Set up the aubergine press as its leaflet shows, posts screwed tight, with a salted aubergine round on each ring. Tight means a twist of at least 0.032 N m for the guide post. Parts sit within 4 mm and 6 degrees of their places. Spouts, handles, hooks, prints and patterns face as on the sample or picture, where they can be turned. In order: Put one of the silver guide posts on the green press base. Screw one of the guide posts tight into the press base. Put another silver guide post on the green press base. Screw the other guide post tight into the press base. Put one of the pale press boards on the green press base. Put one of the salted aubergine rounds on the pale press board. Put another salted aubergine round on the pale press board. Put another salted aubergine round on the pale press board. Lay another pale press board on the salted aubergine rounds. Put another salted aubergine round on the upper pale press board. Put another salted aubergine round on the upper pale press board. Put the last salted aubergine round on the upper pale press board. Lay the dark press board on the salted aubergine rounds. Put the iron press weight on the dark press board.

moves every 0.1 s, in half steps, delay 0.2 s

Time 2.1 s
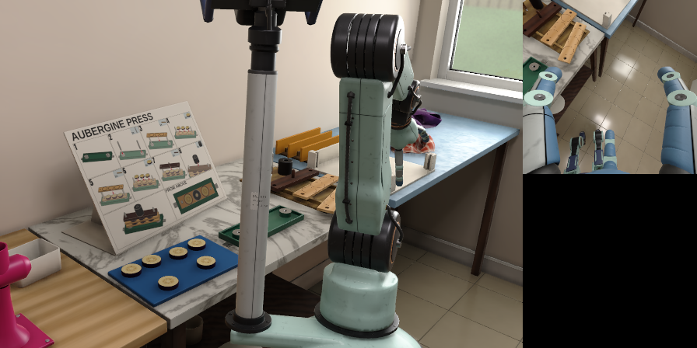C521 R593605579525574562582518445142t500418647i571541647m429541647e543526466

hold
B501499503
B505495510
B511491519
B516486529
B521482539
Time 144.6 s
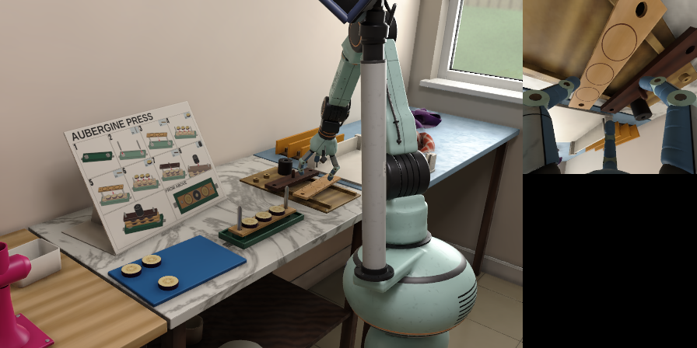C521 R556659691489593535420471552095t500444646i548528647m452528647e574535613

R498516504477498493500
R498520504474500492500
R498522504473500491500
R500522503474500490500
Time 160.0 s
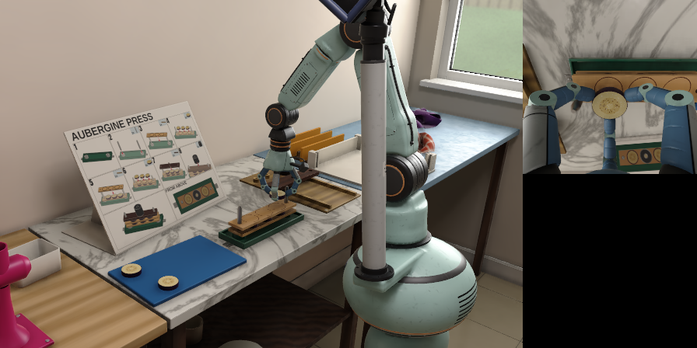C521 R520660627500600500406500467046t500469635i527515634m474515634e565530594

hold
hold
R500512500
R502524499
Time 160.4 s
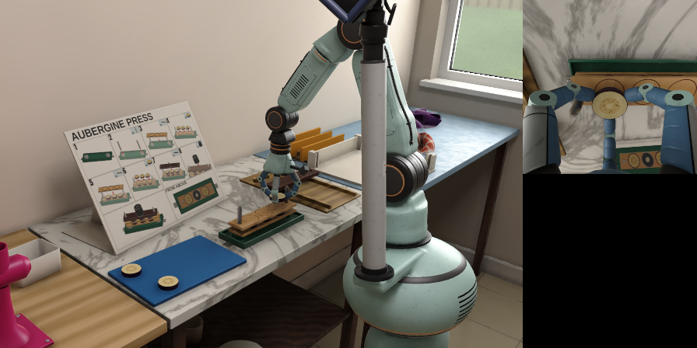C521 R520661628500600500406500467046t500469635i527515634m474515634e564531595

R502528499
R500524500t500502498
Rt500501500i499499500m501500500
Rt500499502i501501502m499501500
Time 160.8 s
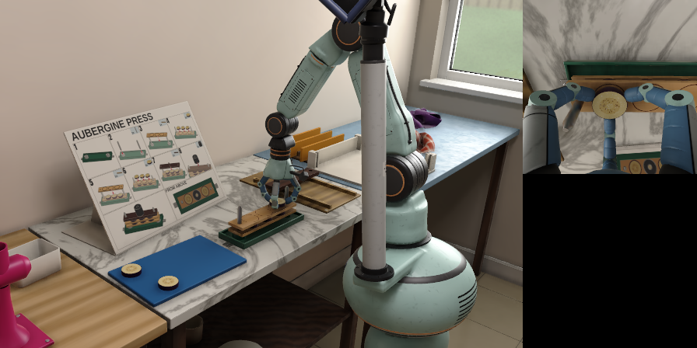C521 R521666627500600500406500467046t500469635i527515634m474515634e562532597

R500494500t500496505i503502504m497502501
R500490500i503502505m496502502
Rt500498501i502501502m495503504
Rm497502503
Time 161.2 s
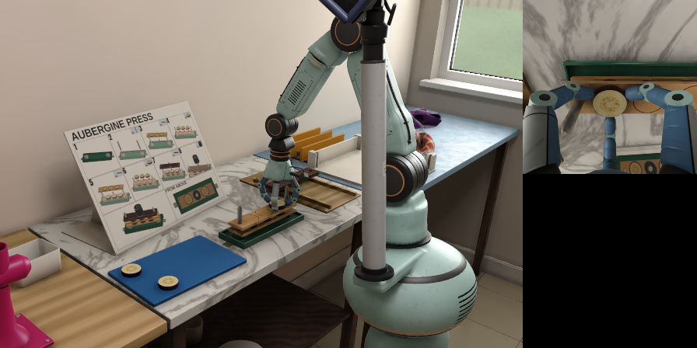C521 R521666627500600500406500467051t500466638i529517637m472516634e561533597

hold
Rt500499499i501501499
R499496498t500499500m500499500
R499478498t500499500
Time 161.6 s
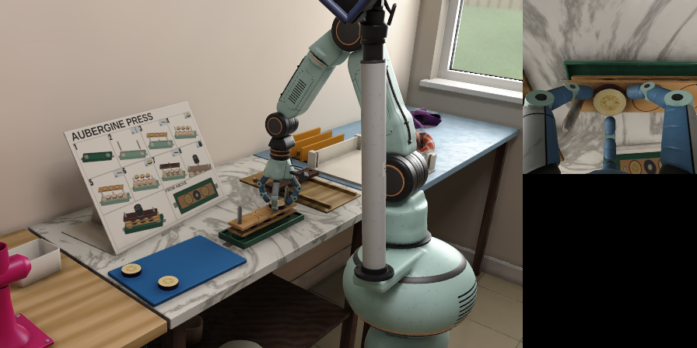C521 R520666627500600500406500467055t500465638i530517638m468519637e562532597

R498458497501500502500
R487440480502500506500
R475432458504500512500t500499501i501500501m500501501
R462448438505500519500
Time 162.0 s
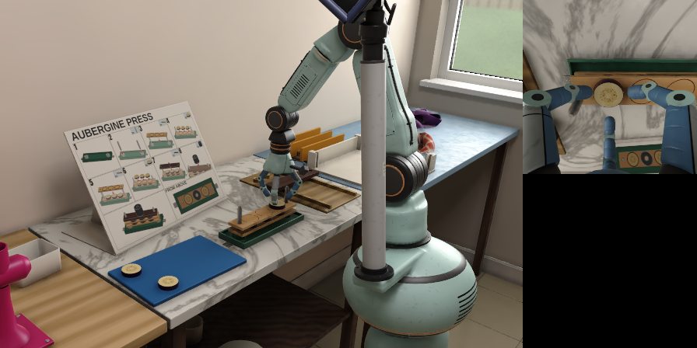C521 R520659627499600501406500467056t500464638i531518637m468518637e565530594

R450472422504500522500
R444488415506500524500
R442498413504500522500
R442502413500500520500
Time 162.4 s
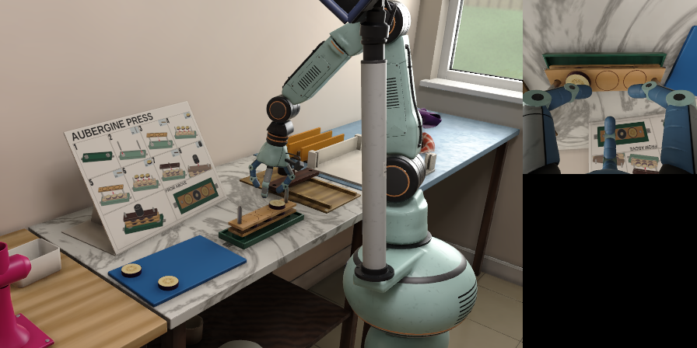C521 R510649612485599505406488467058t500463638i532518638m468519638e575526585

R440502413498500520500
R440502413497498515500
R441502411495498514500
R438502411493498513500
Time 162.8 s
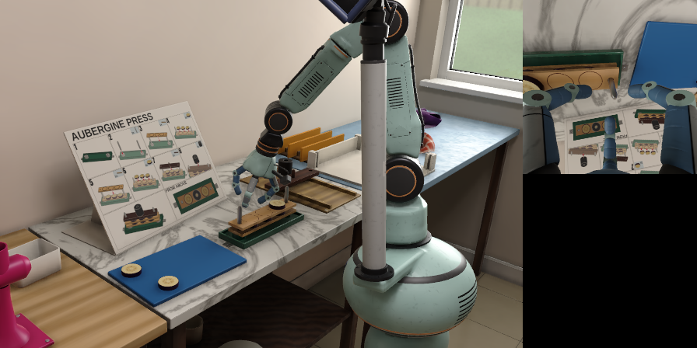C521 R497649593471595507409475467058t500463638i532518638m468519638e575526583

R440502413492498509500
R440502413491498507500
R441502414491498507500
R442502416492498503500
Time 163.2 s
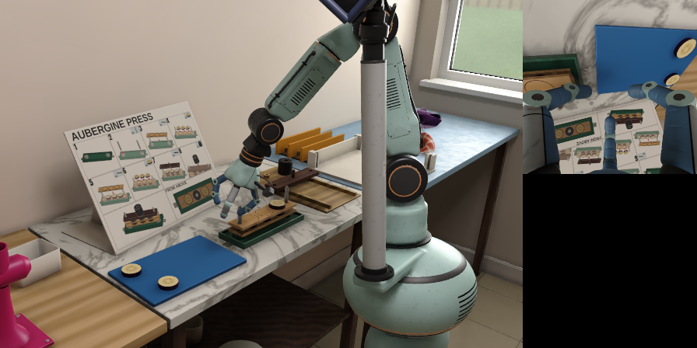C521 R483649574464593502412466467058t500463638i532518638m468519638e567527581

R446502421493498498500
R444502422492498503500
R443502420492498509500
R443506417492498506500
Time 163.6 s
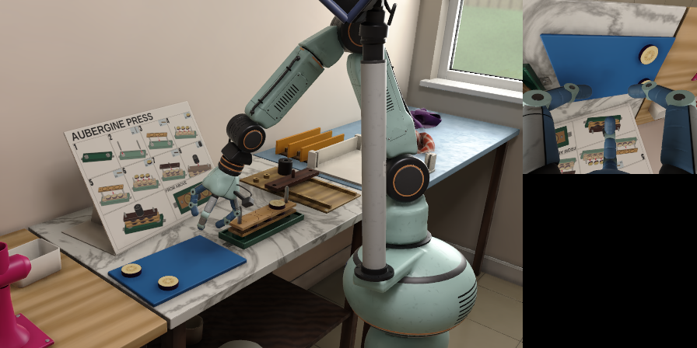C521 R470649555462593497413464468058t500463638i532518638m468519638e557531576

R442514416491498502500
R448536427493498501500
R457554442
R475558464496500501500
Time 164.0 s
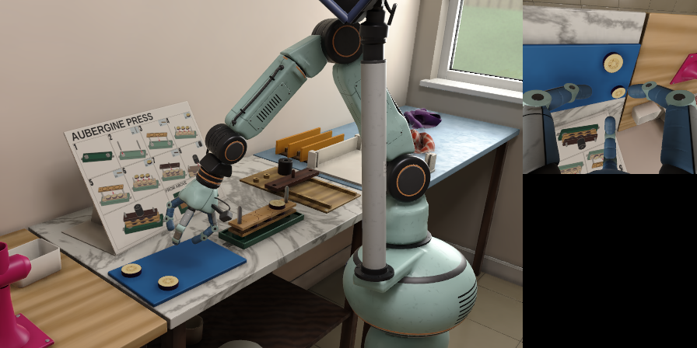C521 R458651537460591492414459469058t500463638i532518638m468519638e546536569

R491548485
R499526498
hold
hold
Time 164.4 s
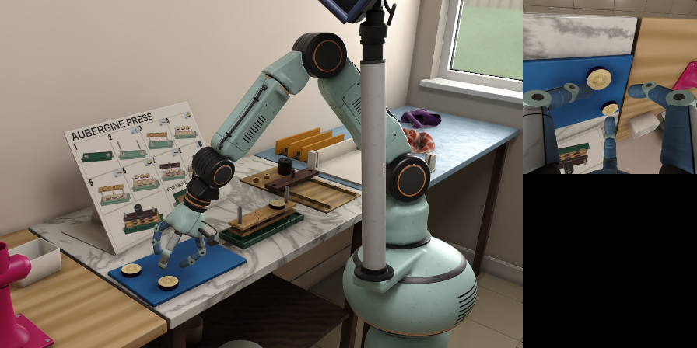C521 R453663530460591490414459470058t500463638i532518638m468519638e535544563

hold
hold
R498506501502500493500
R498510501505500486500
R497514500507500479500
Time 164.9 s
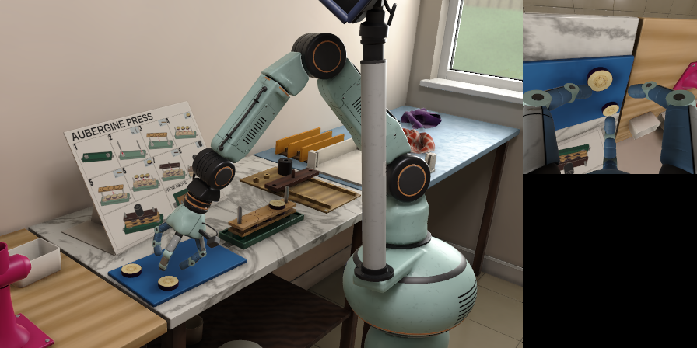C521 R453663530459591489414458470058t500463638i532518638m468519638e535544563

R496518498506500475500
R498520497506500472500
R499520498508500474500
R497518500508500474500
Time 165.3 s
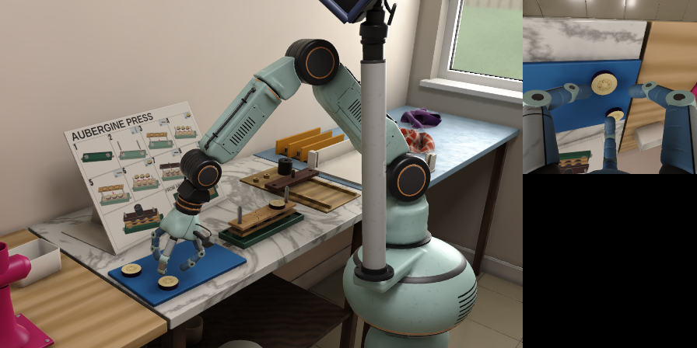C521 R453666531473596494409472469058t500463638i532518638m468519638e530548561

R497520500508500474500
R497524500504500479500
R499528498503500488500
R500526500502500493500
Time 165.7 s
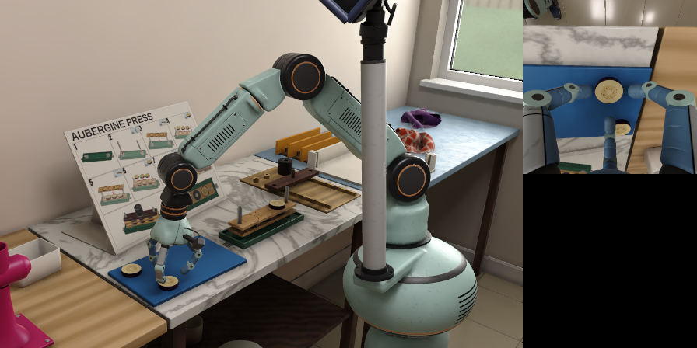C521 R453670531493600499406493468058t500463638i532518638m468519638e523557558

R500520500t500501498i499499498m501499498
R500514500t500503498i496498499m504497499
R500508500t500502498i497499497m502498497
R500506500t500501500i498499500m502499500
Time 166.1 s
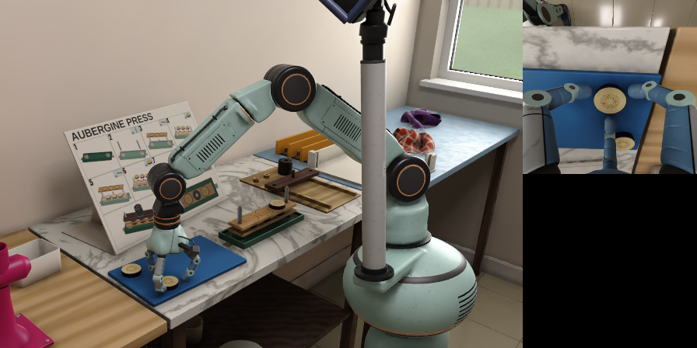C521 R453676531500600501405500468057t500464638i532518638m468519638e519562556

R500506500t500502500i497498499m503498499
R500506500t500502498i499499497m501499497
R500508500t500502499i499500499m501500499
Rt500502500i497498498m504498498
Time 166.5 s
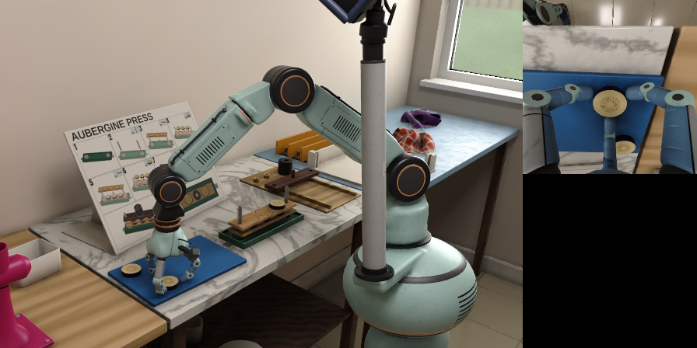C521 R453677531500600501405500468051t500466636i529516636m471517636e518563556

hold
R497504500t500502500i496498498m504498498
Rt500502499
Ri497499498m503498498
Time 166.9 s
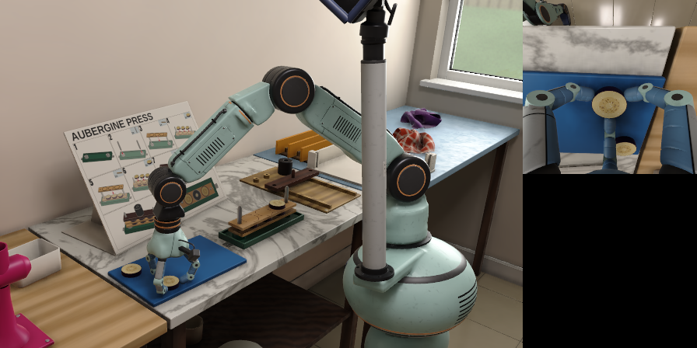C521 R453678531500600501405500468046t500468635i527515634m474515634e518563556

hold
R500498500
R500478500
R501452502t500503499
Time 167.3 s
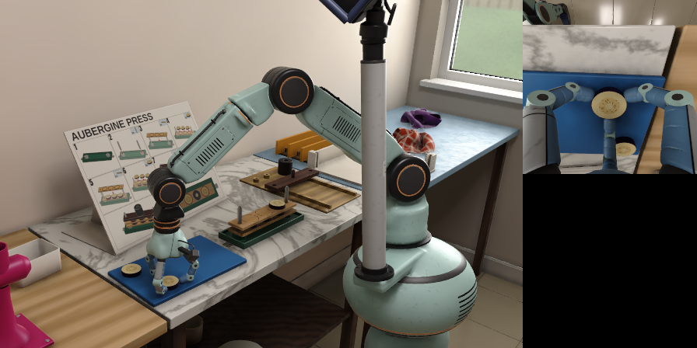C521 R453678531500600501405500468046t500468634i526515633m474515634e518563556

R506424508
R512408516
R523410533
R535420551500502500500
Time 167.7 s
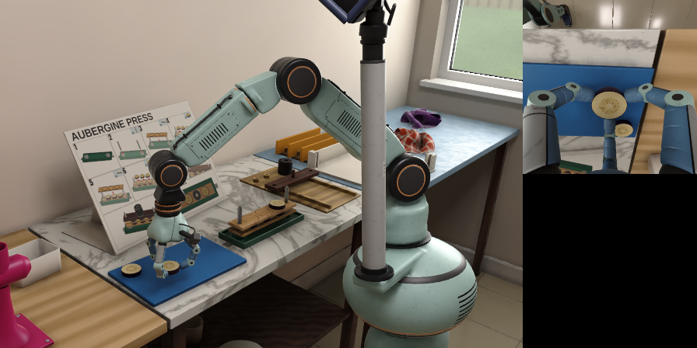C521 R454666532499600501405500468045t500468634i526515633m474515634e522558558

R546442568500504500500
R553464581502504499500
R558482587500506497500
R559494589500506497500
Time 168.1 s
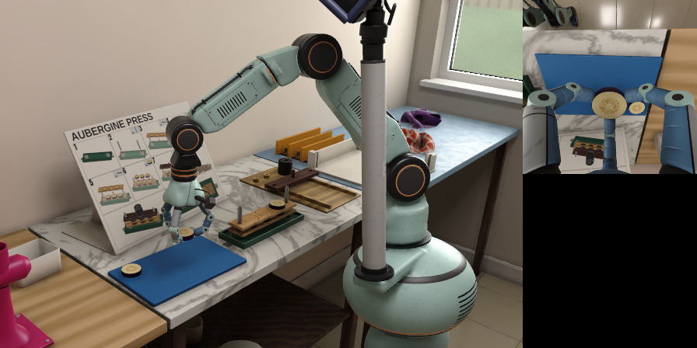C521 R462650544499600500405499469045t500468634i526515633m474515634e533545565

R560500590502504499500
R559500589502504499500
R558500587502506499500
R559500589502506499500
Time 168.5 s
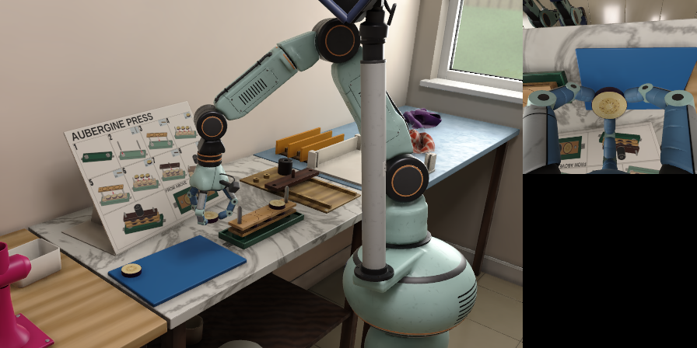C521 R475649564499600500404499473045t500468634i526515633m474515634e545537575

R559500589500504500500
R559500589500504500500
R559500589502506499500
R559502589
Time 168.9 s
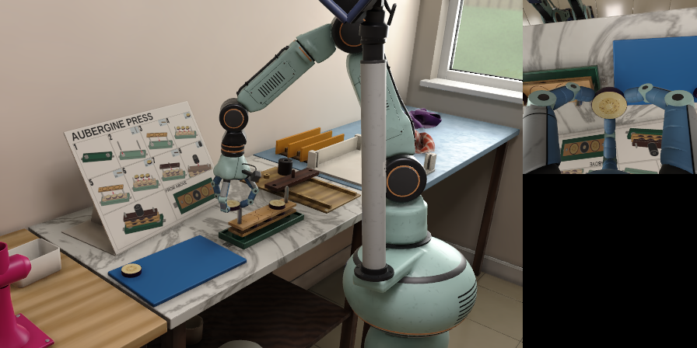C521 R488649584499600500403499477045t500468634i526515633m474515634e556532582

R558506587502504499500
R558514587502506499500
R551530582
R544544570502504499500
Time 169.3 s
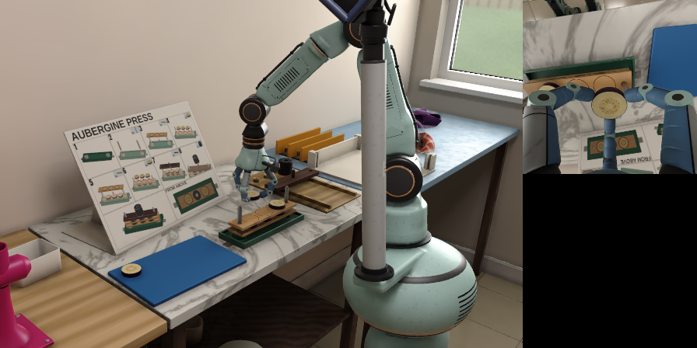C521 R502650603499600500402499480045t500468634i526515633m474515634e564529586

R527550545
R510544520
R504528505
R501508502
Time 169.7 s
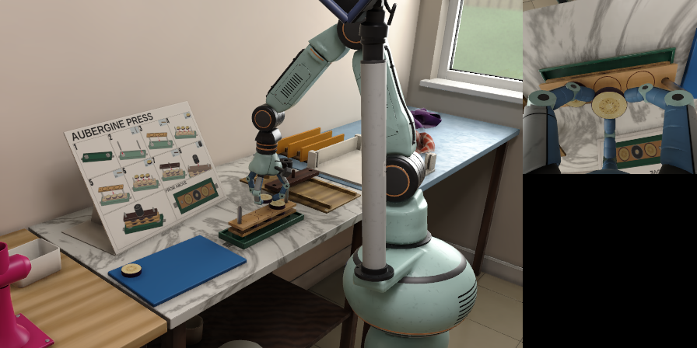C521 R510659616500600500402500483045t500468634i526515633m474515634e563530591

R500500500
hold
hold
Ri498498499
R500502500
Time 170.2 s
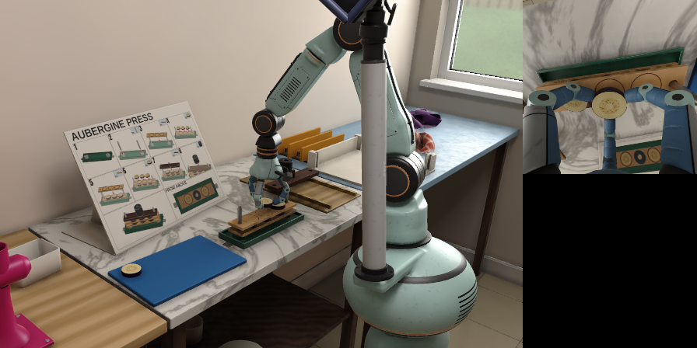C521 R510661616500600500402500483045t500468634i526515633m474515634e561531592

R500514500
R500526500
R500528500
R500522500t500502499i498499499m502499499
R502512499t500501500i499500500m501500500
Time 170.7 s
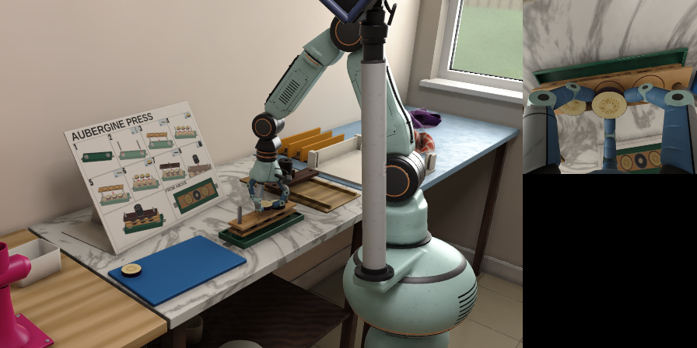C521 R510664616500600500402500483046t500468634i526515633m474515634e559532593

R502502499t500499501i501501500m499501500
R500494500t500496504i503501501m497501500
R500490500t500494506i504502503m496502502
Rt500497504i505502504m495502504
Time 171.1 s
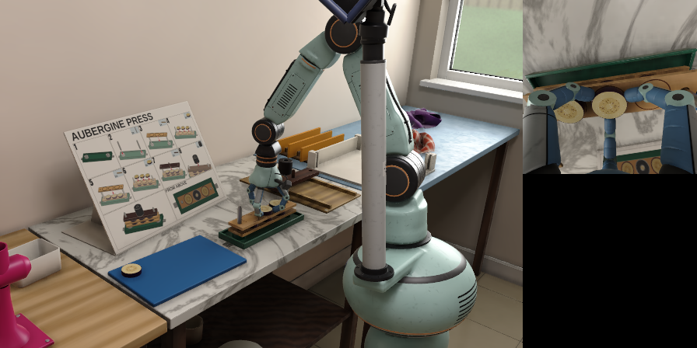C521 R510667616500600500402500483047t500468635i527515634m473516634e557534594

Rt500500499
Ri502501502m498501502
hold
R500496500i499501500
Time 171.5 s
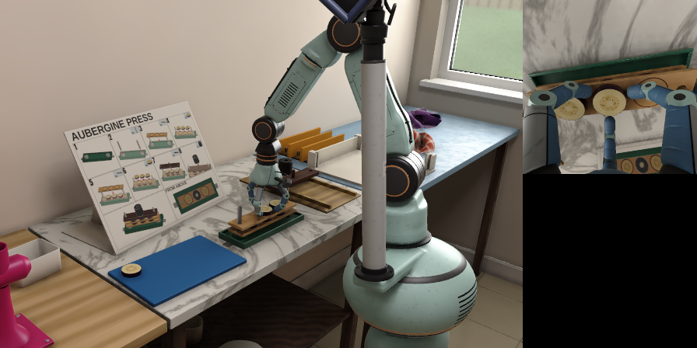C521 R510666616500600500402500483057t500464639i532517637m468518637e558533594

R499478498t500499501m501500500
R498458497
R491434492501500504500
R481420482503498510500t500499501i500500501m500500501
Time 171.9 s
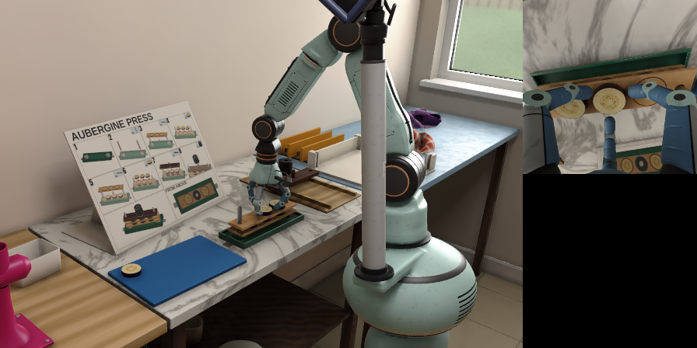C521 R510664616500600500402500483057t500465637i532518638m468518638e559532593

R465428464505496519500
R447446448505494526500
R435470439506494531500
R427490435507494532500
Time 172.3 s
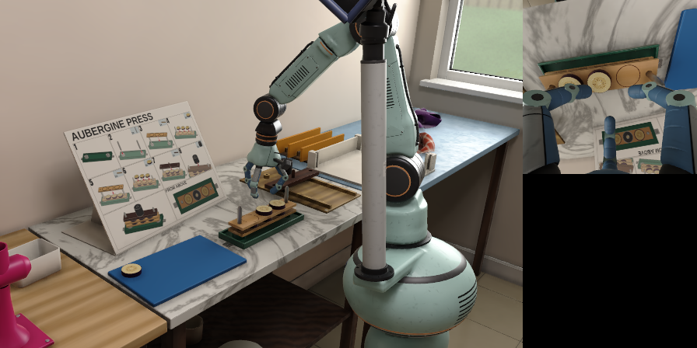C521 R505648611492600503402492481058t500463639i532519638m468518638e571527586

R424500432507494528500
R425502429503492523500
R423502431501492517500
R423502431498492514500
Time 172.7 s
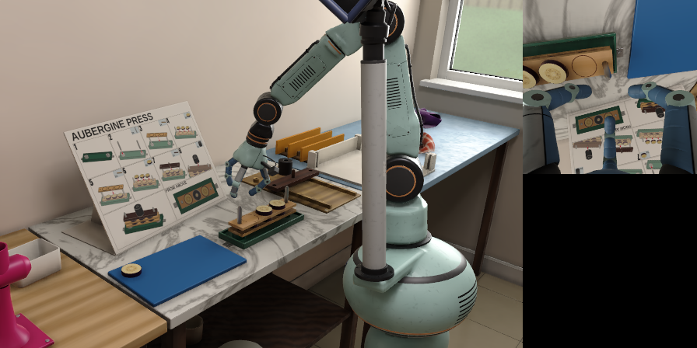C521 R489644597470595508407472476058t500463639i532519639m468518639e573526583

R423502431497492510500
R420502430498492507500
R422502432496490505500
R423502431495490504500
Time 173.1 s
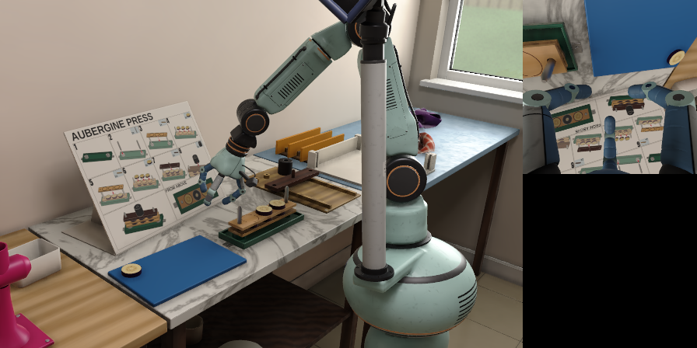C521 R472644582460591505412463470058t500463639i532519639m468518639e563529581

R423500431495492504500
R423500431495492504500
R420500430495492504500
R422504432497492502500
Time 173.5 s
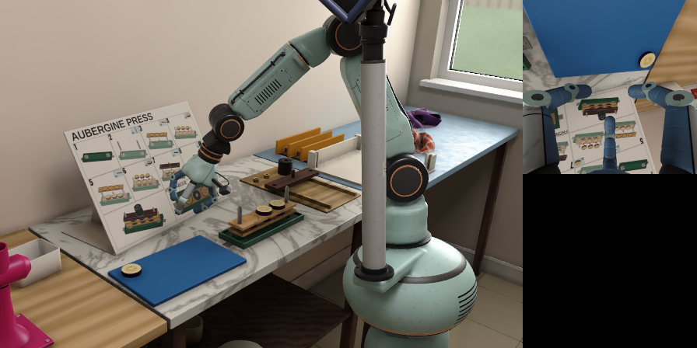C521 R455644566458591501415460466058t500463639i532519639m468518639e550534577

R426516434498492504500
R432532439496492505500
R446558453
R464576470500496503500
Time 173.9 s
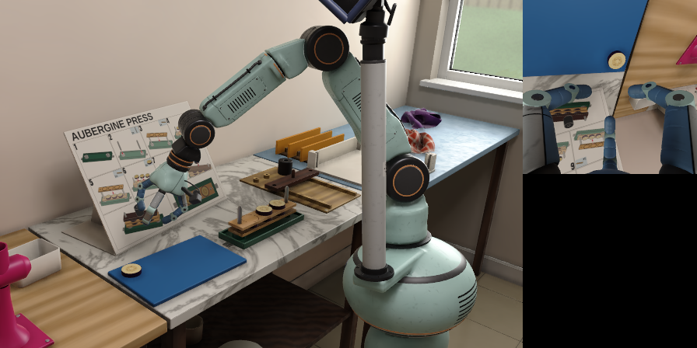C521 R438646551456590496418458461058t500463639i532519639m468518639e536542571

R481570485
R494550495
R500526500498500501500
R501508502
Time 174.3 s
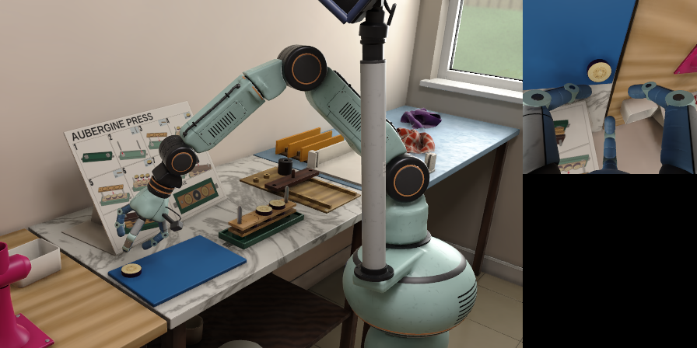C521 R429660543455589494420457459058t500463639i532519639m468518639e525553566

R501502502
hold
hold
R500504500501500492500
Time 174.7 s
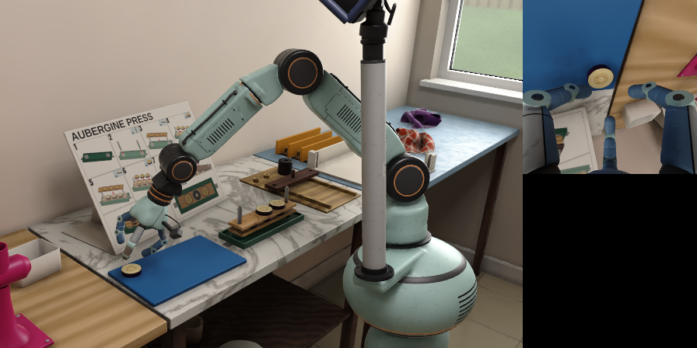C521 R429663543455589494420456459058t500463639i532519639m468518639e524554566

R498510501502500483500
R497514500503500478500
R496516498505500474500
R496518498505500471500
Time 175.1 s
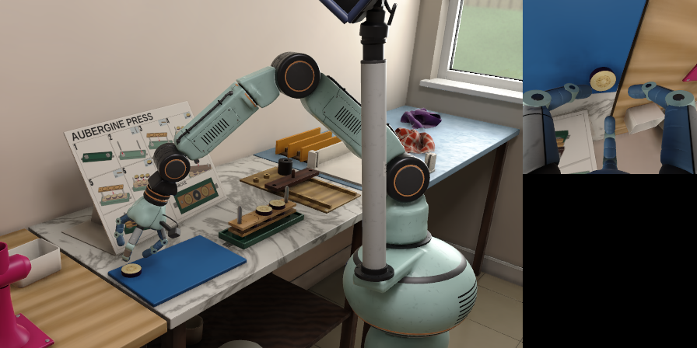C521 R429665543462592495416464459058t500463639i532519639m468518639e522556565

R499518498504500469500
R497518500505502471500
R497520500505500474500
R499524498503500478500
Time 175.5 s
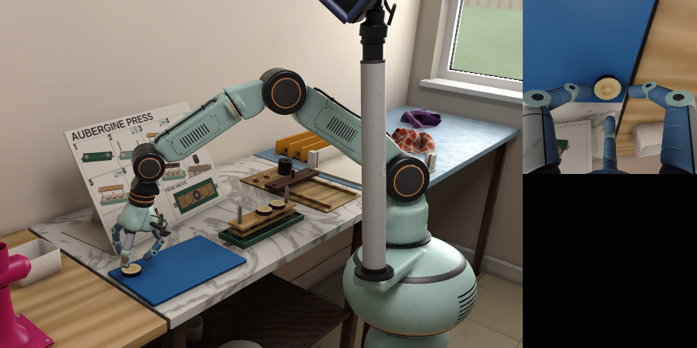C521 R429669543484599498410485458058t500463639i532519639m468518639e515565563

R499528498502500483500
R499526498501500492500
R500524500500500497500t500502498i499499498m501499498
R500516500t500504498i497498499m503498499
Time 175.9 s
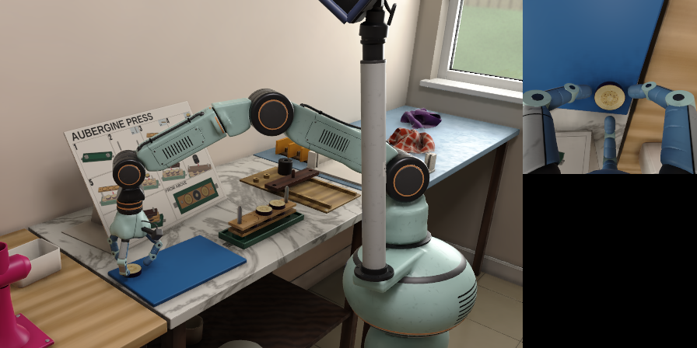C521 R429674543499600501409500458058t500463639i532519639m468518639e509578561

R500508500t500502498i498498496m502499496
R500504500t500501500i499499500m501499500
R500506500t500502500i497498499m503498499
R500506500t500501497i499499497m501499497
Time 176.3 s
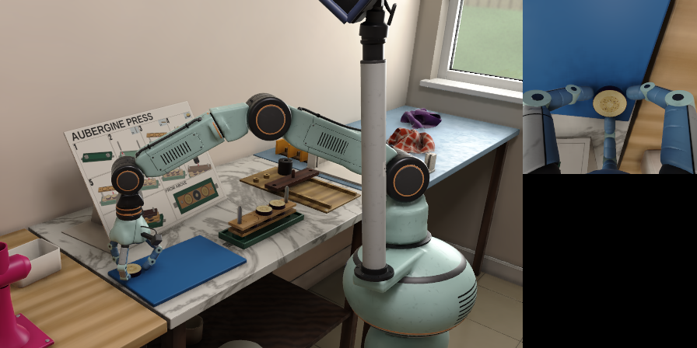C521 R429677543500600501409500458052t500466637i529517636m471517636e507580560

R498508501t500501499i499500499m501500499
Rt500501500i497499498m503499498
Rt500502501i496498498m505498498
Rt500502500
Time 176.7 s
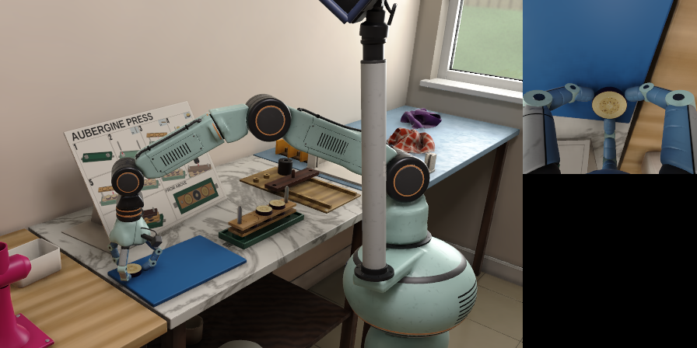C521 R429678543500600501409500458049t500467634i528516635m472516635e507581560

R499504498t500503499
Ri497498498m503498498
hold
Rt500502499
